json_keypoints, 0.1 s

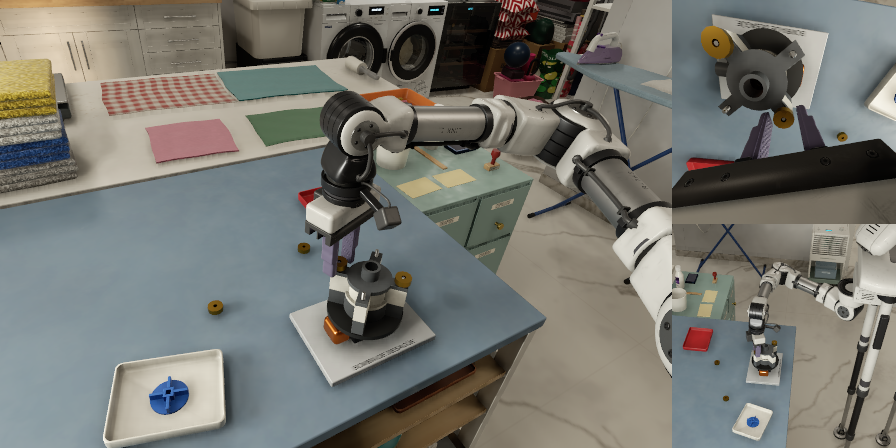R 619 219 141, 0 0 -100, -40 92 0, 33. Base. Camera 189 476 582, 70 -40 -60, -45 -89 7
{"arm": {"points": [619.1, 219.2, 260.7, 629.3, 194.7, 140.8, 608.2, 243.3, 140.7]}, "base": [0.0, 0.0, 0.000]}

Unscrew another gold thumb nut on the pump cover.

{"arm": {"points": [619.2, 219.0, 260.7, 615.8, 192.6, 140.8, 621.8, 245.3, 140.7]}, "base": [-0.1, 0.1, 0.000]}
